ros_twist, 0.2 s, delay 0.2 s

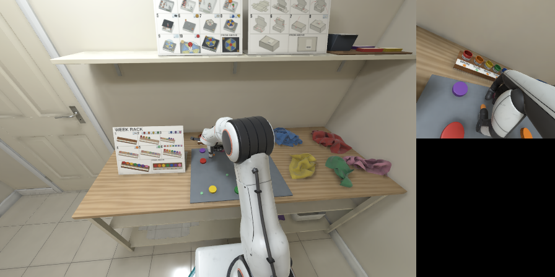R 729 48 24, 0 0 -100, 89 -45 1, 13, tips 24 42 155, 25 91 157, 9 62 105, -14 57 94, -30 56 84. Base. Camera 27 149 736, 77 -7 -63, -9 -100 0

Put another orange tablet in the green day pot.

twist: {linear: {x: 0.000, y: -0.005, z: -0.034}, angular: {x: 0.00, y: 0.00, z: 0.00}}
gripper: {position: 0.006}
thumb: {thumb_x: 0.000, thumb_y: 0.000, thumb_z: 0.000}
index: {index_x: 0.005, index_y: -0.005, index_z: 0.000}
middle: {middle_x: 0.000, middle_y: 0.000, middle_z: 0.000}
ring: {ring_x: 0.000, ring_y: 0.000, ring_z: 0.000}
little: {little_x: 0.000, little_y: 0.000, little_z: 0.000}
cmd_vel: {linear: {x: 0.000, y: 0.000}, angular: {z: 0.00}}
